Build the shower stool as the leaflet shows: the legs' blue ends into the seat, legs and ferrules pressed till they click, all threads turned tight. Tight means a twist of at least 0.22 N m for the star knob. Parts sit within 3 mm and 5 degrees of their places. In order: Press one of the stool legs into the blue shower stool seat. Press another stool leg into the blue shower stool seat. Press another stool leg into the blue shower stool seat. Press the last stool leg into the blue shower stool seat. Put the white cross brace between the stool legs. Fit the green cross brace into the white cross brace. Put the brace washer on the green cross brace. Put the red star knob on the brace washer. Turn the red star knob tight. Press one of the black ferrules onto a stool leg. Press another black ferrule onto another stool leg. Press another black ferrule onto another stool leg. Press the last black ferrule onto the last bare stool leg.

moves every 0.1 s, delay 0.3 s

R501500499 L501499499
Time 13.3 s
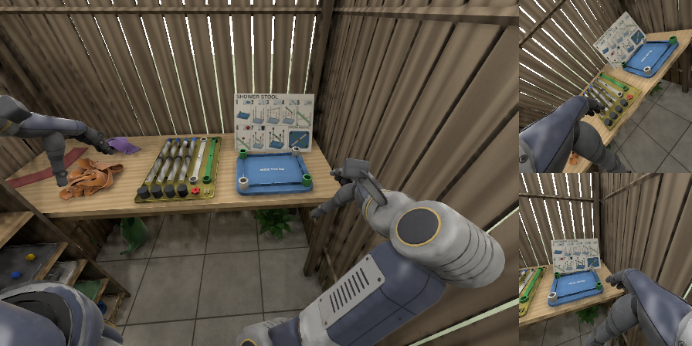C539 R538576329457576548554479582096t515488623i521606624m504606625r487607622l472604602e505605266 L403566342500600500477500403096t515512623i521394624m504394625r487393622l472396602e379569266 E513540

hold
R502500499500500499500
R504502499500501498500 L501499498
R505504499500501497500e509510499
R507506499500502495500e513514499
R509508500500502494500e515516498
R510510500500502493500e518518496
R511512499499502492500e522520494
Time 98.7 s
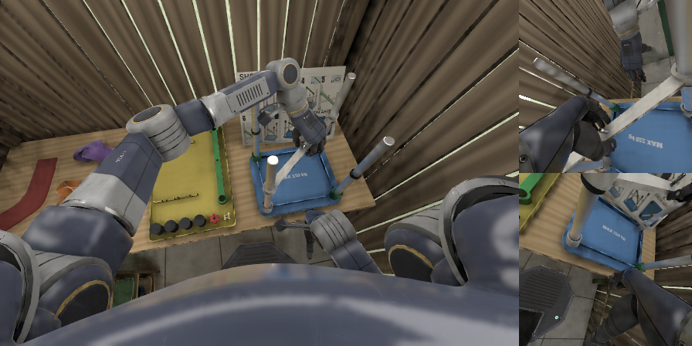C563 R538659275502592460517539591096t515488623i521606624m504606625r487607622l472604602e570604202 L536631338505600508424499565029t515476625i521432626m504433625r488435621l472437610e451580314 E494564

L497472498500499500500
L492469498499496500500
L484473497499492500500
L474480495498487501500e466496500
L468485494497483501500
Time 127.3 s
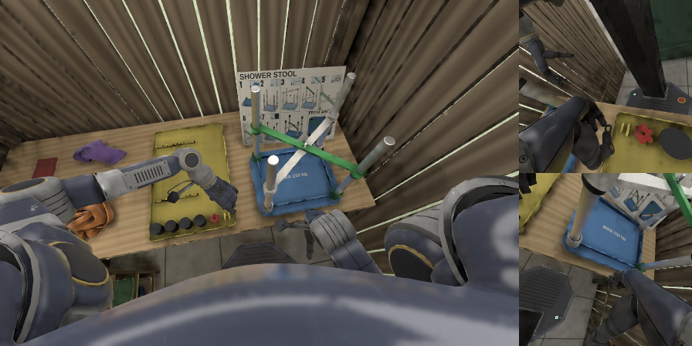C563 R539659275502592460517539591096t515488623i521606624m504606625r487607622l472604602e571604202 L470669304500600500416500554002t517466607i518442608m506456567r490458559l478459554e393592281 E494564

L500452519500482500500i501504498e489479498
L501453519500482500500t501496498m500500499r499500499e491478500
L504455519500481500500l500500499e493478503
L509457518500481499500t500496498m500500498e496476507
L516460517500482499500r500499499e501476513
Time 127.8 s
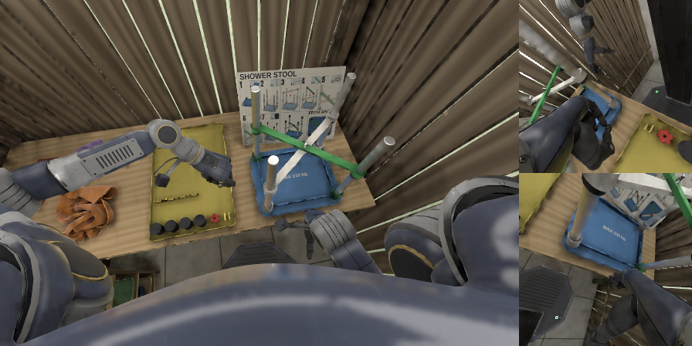C563 R539659275502592460517539591096t515488623i521606624m504606625r487607622l472604602e571605202 L470643316500600500402500521002t518466606i519442608m506456568r490458560l478459554e386580279 E494564

L522464516500482500500e506478518
L529468516500481500500e512479524
L535472515500481500500t500497499i500503499m500500501e517476529
L541476514500481500500r500501501l501500501e525474534
L546480513500481500500m500500502e532476536
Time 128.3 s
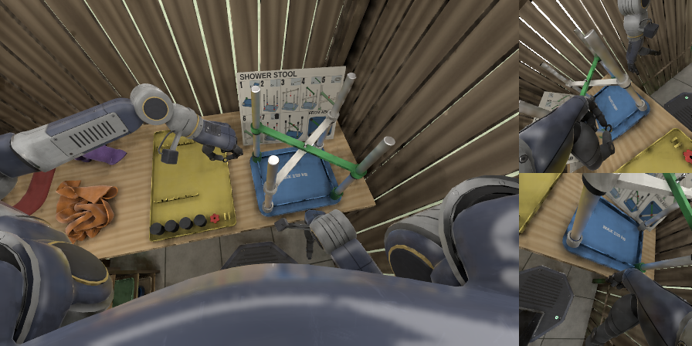C563 R539659275503592460517539591096t515488623i521606624m504606625r487607622l472604602e571604202 L478621326500600500401500486002t518466606i519442608m506456566r490458558l478459553e385568285 E494564

L549486513500483500500r500501502e537480536
L550492512501486499500e544486534
L551500511501489500500
L550507510500491500500t500496499i501504498r500500499
L549513509500493499500t500496498m500500499e549506523
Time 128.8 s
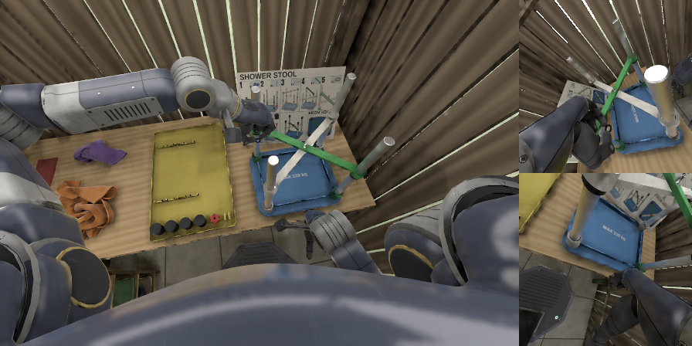C563 R539659275502592460517539591096t515488623i521606624m504606625r487607622l472604602e571604202 L502611334500600499411500455002t518466607i518442608m507456567r490459560l479459554e400555303 E494564

Re500501500 L547517508500495499500i501505497m500500498r500499498l500500499e548508517
L541519506501497500500
L532521505501497500500r500499498l500500499
L518522503m500499499
L506520500
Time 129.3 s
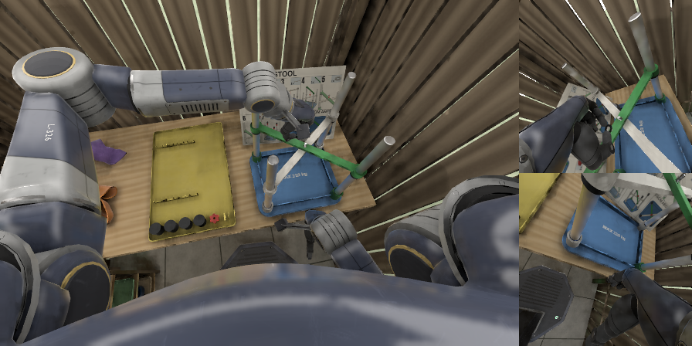C563 R538658275502592460517539591096t515488623i521606624m504606625r487607622l472604602e570604202 L529616339500600499418500443002t518466607i518442608m507456566r490458559l478459554e427555316 E494564

L500512499i501504498
Lt500497499i500503499m500500501r500500501
Lm500501502l501500501
Lr500501502
Lm500501502l500500501
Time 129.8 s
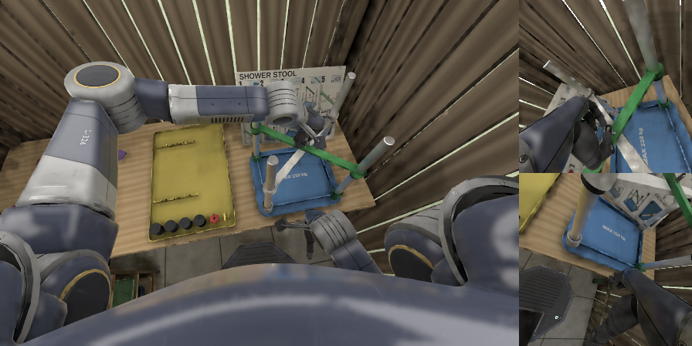C563 R538658275502592460517539591096t515488623i521606624m504606625r487607622l472604602e570604202 L536625340500600500419500442003t518467607i519442608m507455565r490458558l478459553e437561318 E494564

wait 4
L497503499
L496507499
L497508499e501501500
L499506499
hold
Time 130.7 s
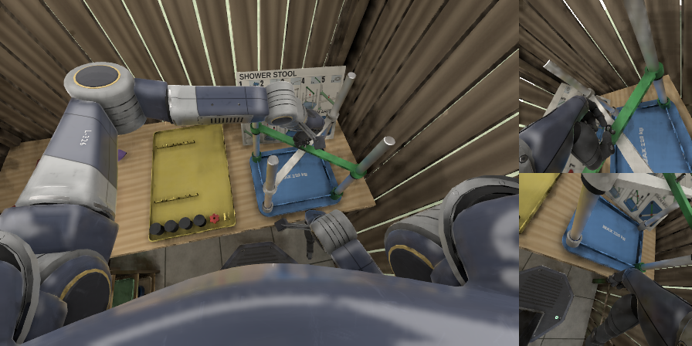C563 R538658275502592460517539591096t515488623i521606624m504606625r487607622l472604602e570604202 L536626340500600500419500442002t517467607i518442608m507457568r490459560l478459554e436562318 E494564

hold
hold
L499504498
L499507498
L499505499
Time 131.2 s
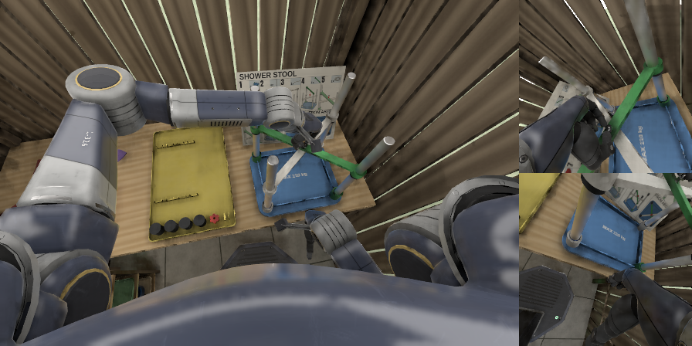C563 R538659275502592460517539591096t515488623i521606624m504606625r487607622l472604602e570604202 L535628340500600500419500442002t517467607i518442608m507457568r490459560l478459554e436562318 E494564

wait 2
Lt500498499i500502499
Lt500501500i500501500
Lt500502500i500498500
Lt500503501i500497500
Lt500504500i499495500
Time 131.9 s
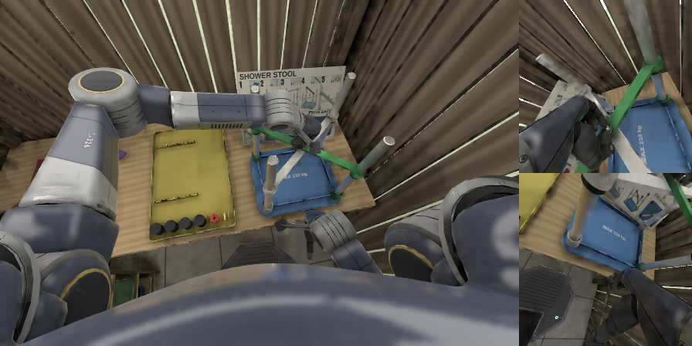C563 R538659275502592460517539591096t515488623i521606624m504606625r487607622l472604602e570604202 L535630340500600500419500442002t517467607i518442608m507457568r490459560l478459554e436564318 E494564

Lt500505500i499493500m500500502r500500502l500500501
Lt500505500i499494500m500500504r500501503l501501503
L500500499i499495500m500500505r500501505l501502503
L500495499t500502500r500501503l501501503
L500485499t500499500i500501500m500500503r500500503l500500503
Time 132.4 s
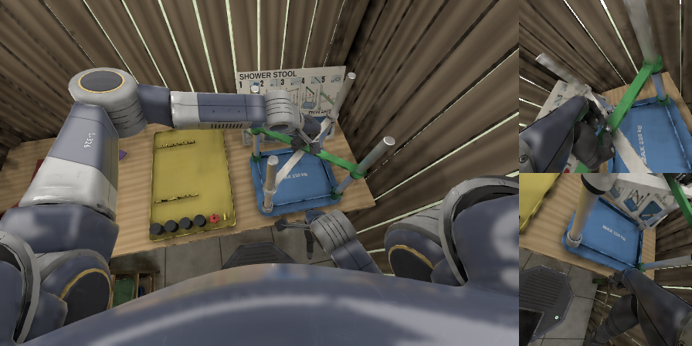C563 R538659275502592460517539591096t515488623i521606624m504606625r487607622l472604602e570604202 L535630340500600500419500442008t517470606i518438607m507457568r490459560l478459554e436564318 E494564

L500477499t500496499i501505499m500500499r500499500l500499500
L500475499t500495499m500500497r500500497l500500498
L499477499t500499500i500500501m500500501r500500501l500500501e499484501
L499480498e500485501
Re499500501 L499487498r500500502l500500502e500493500
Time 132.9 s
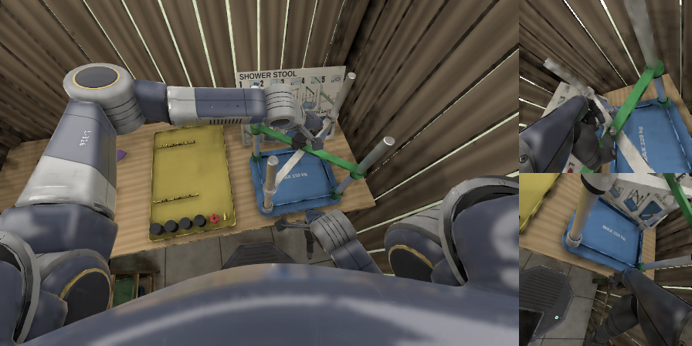C563 R538659275502592460517539591096t515488623i521606624m504606625r487607622l472604602e570604202 L535625340500600500419500442011t517472606i518436607m507457573r490460565l479461559e436561318 E494564

L500494499r500500501
hold
hold
hold
Lt500501502i500499502m500500501
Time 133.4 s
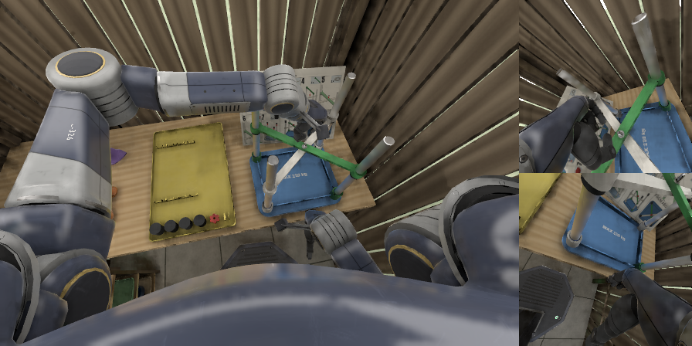C563 R538659275502592460517539591096t515488623i521606624m504606625r487607622l472604602e570604202 L535617340500600500419500442010t517471606i518436608m507457574r490460566l478461559e435556318 E494564

Lt501507509i499490511m499499510
Lt500520517i500475517m498488533
Lt499530516i504465513m499458547
Lt499532508i504473505m500445539
Lt499518501i506488500m502456517
Lt498510498i504495499
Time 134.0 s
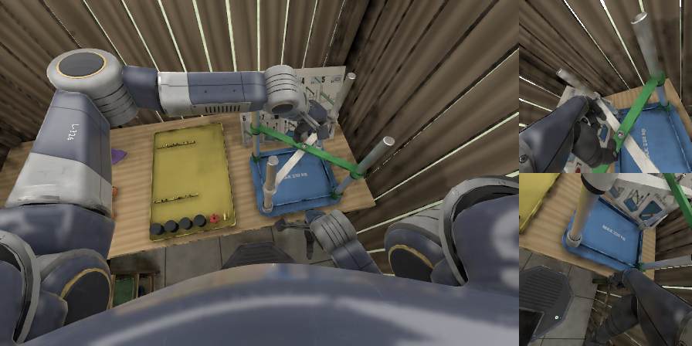C563 R538659275502592460517539591096t515488623i521606624m504606625r487607622l472604602e570604202 L535617340500600500419500442034t518484620i517417624m505453598r490460566l478461559e436556318 E494564

Lt498505499m501488499
hold
L498499498t500495501i500504501m500504500
L486495496t500485501i500512501m500511500
L472490493t500484501i500511500m500511500
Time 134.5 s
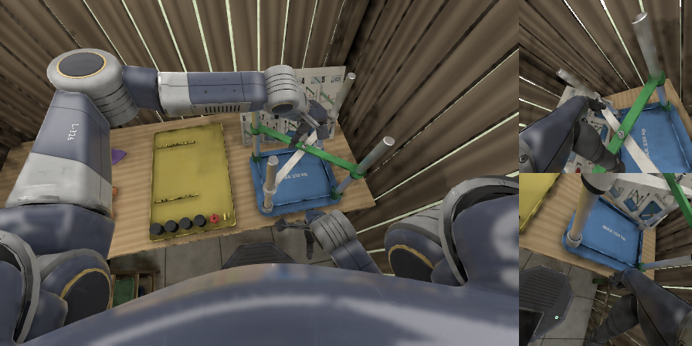C563 R538659275502592460517539591096t515488623i521606624m504606625r487607622l472604602e570604202 L535617340500600500419500442096t515511623i524395625m507397626r490460566l478461559e436556318 E494564

L459486490t500488500i500507499m500511500e460491491
L451485488t500489500i500508499m500512500e454488485
Re500502501 L448486487500501500500t500487500i500511500m500512500e451490480
L449489487499504500500t500495500i500512500m500511500e451494475
L449495487499509501500t500497500i500506500m500505500
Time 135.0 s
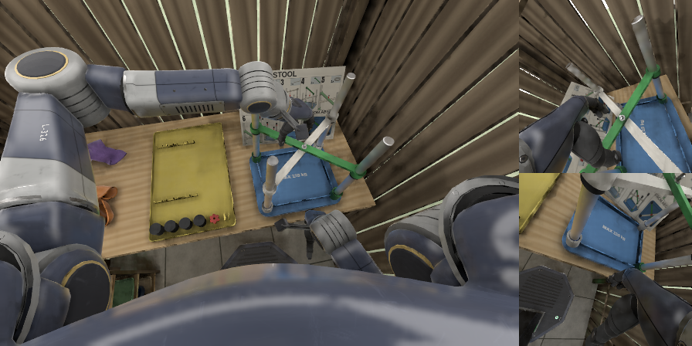C563 R538659275502592460517539591096t515488623i521606624m504606625r487607622l472604602e570604202 L522613337500600500419501442070t515495624i524408625m507410626r490460566l478461559e425555315 E494564

L451501487500513501500t500498500i500505500m500504500
L456509487500516501500i500504500
L461514488499518500500t500501500i500501500e469518469
L464516489499519500500t500496499i500503499m500503499r500500499l501500499e475520471
L466516489500519500500t500498500i500501500m500500499r499500500l501500500e480519473
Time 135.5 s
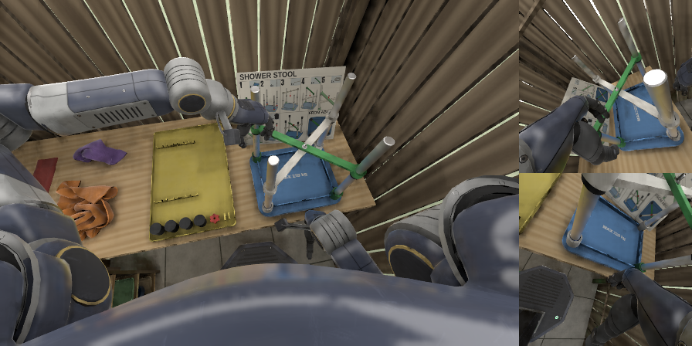C563 R539659275502592460517539591096t515488623i521606624m504606625r487607622l472604602e571604202 L495610331500600501411500454048t515485625i524421625m506423626r490460566l478461559e398553301 E494564

L468516488500520500500t500496500i500502500m500501500r500500499
L470517487500520501500t500500501i500499500m500499500r500500501l500500501
L474520486500519501500
L477522484500519500500t500501500i500499500m500499500
L481524482500519500500e497514488
